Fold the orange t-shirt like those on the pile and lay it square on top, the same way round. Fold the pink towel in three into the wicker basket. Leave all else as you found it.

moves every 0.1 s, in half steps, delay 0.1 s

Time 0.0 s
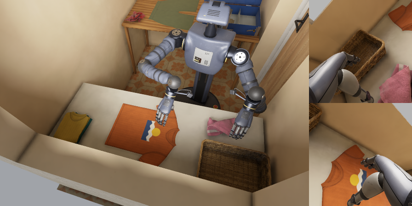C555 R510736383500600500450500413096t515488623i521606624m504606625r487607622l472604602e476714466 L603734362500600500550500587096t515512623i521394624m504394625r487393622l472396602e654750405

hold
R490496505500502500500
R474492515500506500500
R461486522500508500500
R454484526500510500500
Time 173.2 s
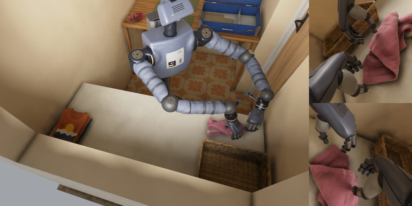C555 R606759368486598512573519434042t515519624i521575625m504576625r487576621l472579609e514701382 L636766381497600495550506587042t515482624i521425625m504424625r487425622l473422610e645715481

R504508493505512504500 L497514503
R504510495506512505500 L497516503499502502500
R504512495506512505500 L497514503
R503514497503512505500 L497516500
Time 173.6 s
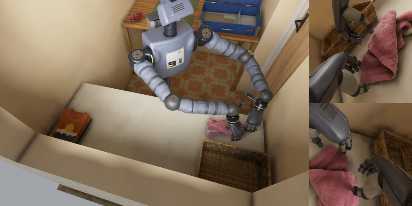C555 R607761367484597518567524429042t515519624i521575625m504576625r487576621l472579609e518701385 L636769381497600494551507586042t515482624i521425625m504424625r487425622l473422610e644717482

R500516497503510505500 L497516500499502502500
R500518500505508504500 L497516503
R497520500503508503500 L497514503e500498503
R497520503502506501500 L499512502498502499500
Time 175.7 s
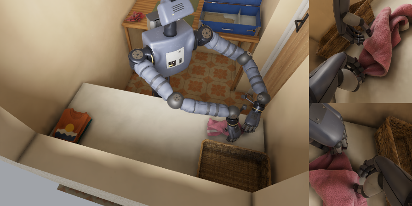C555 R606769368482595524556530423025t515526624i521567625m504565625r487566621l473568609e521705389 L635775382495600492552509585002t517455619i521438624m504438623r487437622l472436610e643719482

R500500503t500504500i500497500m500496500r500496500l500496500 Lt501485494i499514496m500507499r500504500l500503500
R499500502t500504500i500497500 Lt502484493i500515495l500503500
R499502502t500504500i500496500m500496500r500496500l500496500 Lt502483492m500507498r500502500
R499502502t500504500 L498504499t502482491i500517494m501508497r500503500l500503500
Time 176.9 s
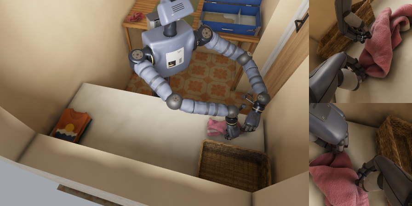C555 R605769370482595524556530423000t515539625i521556626m504551625r487551622l472553609e520705388 L635775381495600492552510585000t518455621i522439625m504442624r487445622l472443610e643719481

Rt500508499i500492499 Lt501478489i498519493m500508497r500501500
Ri500491498 Lr500501500l501501500
Rt502520493i499487495m500495497 Li498520492m501508497r500502500
R500500500t504533486i497480492m501492495 L497504500t501477488l500502500
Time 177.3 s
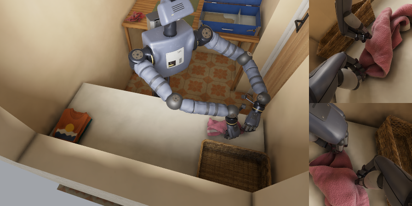C555 R605769370482595525556530423000t514539626i522554627m504548626r487547622l472549609e520705388 L635775381495600492552510585000t518455621i522439626m504444624r487446622l472444610e643719481

R496490502498502499500t505542480i496476489m501490494 L497496500
R490480505497502497500 L497486503501498498500t501477488i497520492
R486470507495502496500 L499474504m500507497r500501500
R485466508494504495500 L499466504500496500500t501477488i496521492
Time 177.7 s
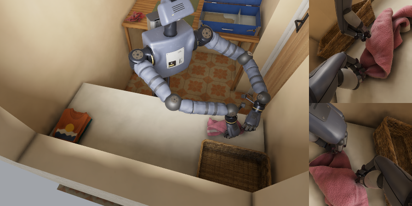C555 R604766370483596523556528422000t514543625i524555627m504546625r487547622l472549609e518704386 L634773381496600492551509585000t518454621i523439626m505448623r487447622l472446610e644718482

R484462510493504496500e477478478 L500464503
R484462510493504496500e478476479 L500464503500496500500l500501500
R485464508494504495500 L500464503500494500500t504477488i500523491m500502500r500501500
R485466508494504495500 L499464504
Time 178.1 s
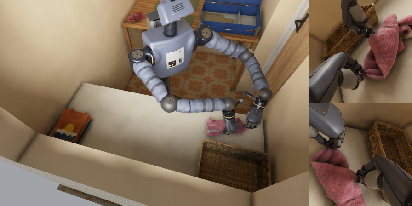C555 R601758372488598518554522419000t514543625i523555627m504546625r487547622l472549609e513700381 L634765382496600492549509587000t515454621i519439626m504451621r487448622l472446610e645715484

R488468508495504496500 L499468504500496500500
R489476507497504497500 L500476503t502477488i497524491m500502499r500501500l501501500
R495486503 L499488502
Lm500503499r500501500l500501500
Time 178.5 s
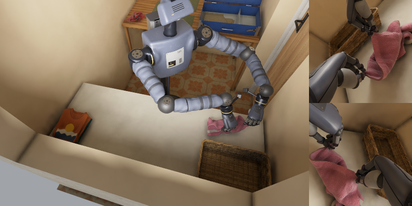C555 R598752373491598515552517417000t514544625i523555627m504546625r487547622l472549609e509698378 L634759383496600492546509588000t517451621i524439627m504451622r487449622l472447610e647713485

Lr500501500l500501500
Lr500501500l500501500
Lm501504498r500501500
Ll500501500
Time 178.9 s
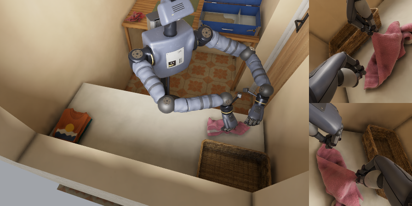C555 R599752373491598515552518417000t514544625i523555627m504546625r487547622l472549609e509697378 L634759383496600492547509588000t515445618i523447625m504450623r487451622l472448610e647712485

Lr500498500l500499500
Lr500498500
hold
Lt503489495i496514494m500503499
Lt501497498i497509497m500501500
Lt500505501i499505499m500499501
L500502500t500506501i500505499m500498501l500499500
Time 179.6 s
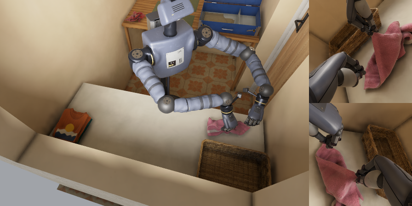C555 R599752373491598515552518417000t514544625i523555627m504546625r487547622l472549609e509698378 L634759383496600492547509588000t514445618i522445626m504450623r487449622l472448610e647712485

L501504498500504500500t499510503i500502500m500496502r500498500l500497500
L501506498500506500500t498519504i501494502m499491503r500492500l500493500
L500506500500506500500m499493503r500495500
L502508501500506500500t498520503i500491501m499489502r500492499l501493499
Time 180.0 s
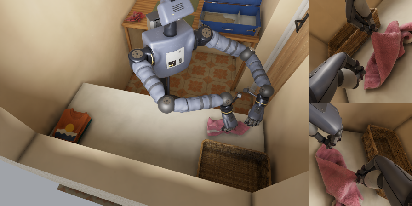C555 R599752373491598515552518417000t514544625i523555627m504546625r487547622l472549609e509698378 L635760383496600492549509587000t515451619i523444627m504449624r487447622l472445610e646713485

L502508501500506500500t500508501m500495500r500496500l500496500
L503508500501506498500t500508501i499491500m501492500r500492500l500493500
L503506500501506498500t501502501i498499499m501497500r500497500l500496500
L500506500500506500500t501506501i498496499m500493500r500493500l500492500
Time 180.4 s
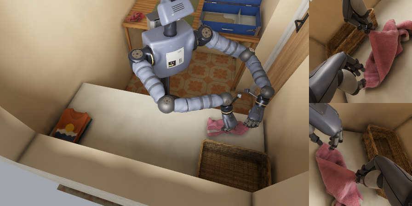C555 R599752373491598515552518417000t514544625i523555627m504546625r487547622l472549609e509698378 L635762383496600493553509585018t513470623i523435628m503439626r487439622l473437609e646714484

L500508500500506500500t501501501i499501499m500498500r500498500l500498500
L502508501500506500500t501506501i500495499m500493500r500493500l500493500
L503506500500506500500t501500501i499499499m500499500r500498500l500499500
L503506500501506498500t501506501i499494499m500494500r500493500l500493500
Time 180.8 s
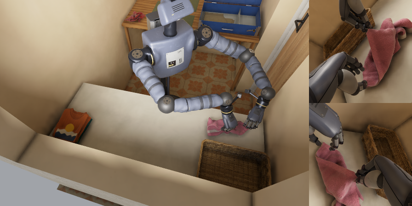C555 R599752373491598515552518417000t514544625i523555627m504546625r487547622l472549609e509698378 L635763383496600493556508582026t514474624i522433627m504433626r487433621l473431609e645714483

L500508500501506498500t500501500i499499499m500499499r500498500l500499500
L500508500502506501500t500507500i500493500m500493500r500493500l500493500
L500506500500506500500t500501500i500498500m500498500r500499500l500499500
L503506500500506500500t500507500i500493500m500493500r500493500l500492500
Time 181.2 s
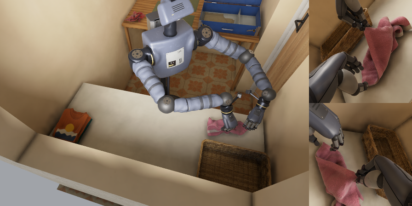C555 R598752373491598515552518417000t514544625i523555627m504546625r487547622l472549609e509698378 L636765383495600494560508580035t515478624i521428625m504429625r487428622l472426609e645715481

L503508500500506500500t500501500i500499500m500498500r500499500l500498500
L500508500500506500500t500508500i500493500m500493500r500493500l500493500
L502506501501506498500
L502504501t500505500
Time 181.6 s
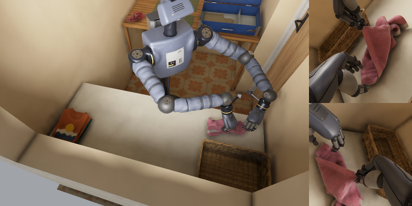C555 R599752373491598515552518417000t514544625i523555627m504546625r487547622l472549609e509698378 L636767383495600494564508577045t515483625i521423626m504423626r487423622l472420610e644716480

L500502500500502500500
hold
hold
L500506500
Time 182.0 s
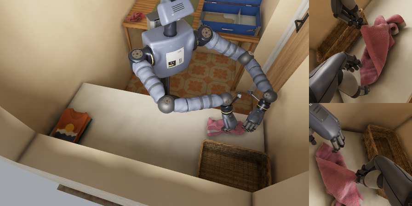C555 R599752373491598515552518417000t514544625i523555627m504546625r487547622l472549609e509698378 L636767383495600495565507575054t515488625i521419626m504419626r487418622l472417610e644716479

L500512500
L500518500
L500520500
L500522500
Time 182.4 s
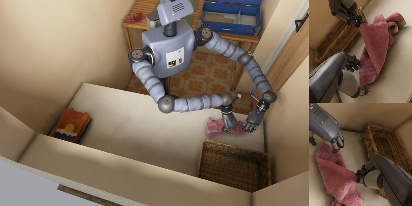C555 R599752373491598515552518417000t514544625i523555627m504546625r487547622l472549609e509698378 L636770383495600495565507575054t515488625i521419626m504419626r487418622l472417610e643717479

L500520500
L500518500
L500514500
L500508500
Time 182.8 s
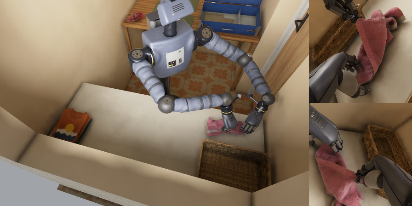C555 R599752373491598515552518417000t514544625i523555627m504546625r487547622l472549609e509698378 L636774383495600495565507575054t515488625i521419626m504419626r487418622l472417610e642719478

L499508502
hold
hold
Lt500498500r500503500l500502500
L498508499t500494500i500503500m500502500r500506500l500506500
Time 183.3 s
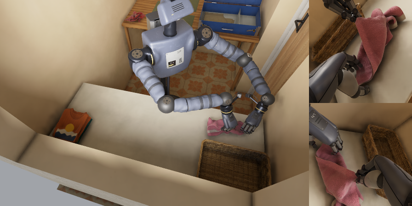C555 R598752374491598515552518417000t514544625i523555627m504546625r487547622l472549609e509698378 L636774383496600495565507576054t515488624i521419626m504419626r487418622l472417610e642719478

Lt501488499i500505499m500503499
Lt501487498i500506499
Lt501482497i500507499m500504499r500502500l500502500
L496506499t501484497i500508499m500506499r500503500l500503500
